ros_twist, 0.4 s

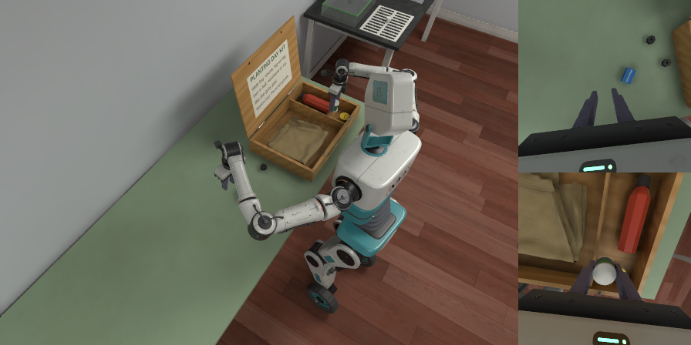R 474 -368 131, 0 0 -100, 20 -98 0, 47. L 467 406 241, 15 1 -99, 1 -100 -1, 34. Base. Camera -257 993 1621, 40 -42 -81, -73 -68 0

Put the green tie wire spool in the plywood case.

right_twist: {linear: {x: 0.005, y: -0.053, z: -0.032}, angular: {x: -0.02, y: 0.00, z: -0.04}}
right_gripper: {position: 0.041}
left_twist: {linear: {x: 0.000, y: 0.000, z: 0.000}, angular: {x: 0.00, y: 0.00, z: 0.00}}
left_gripper: {position: 0.034}
cmd_vel: {linear: {x: 0.000, y: 0.000}, angular: {z: 0.000}}
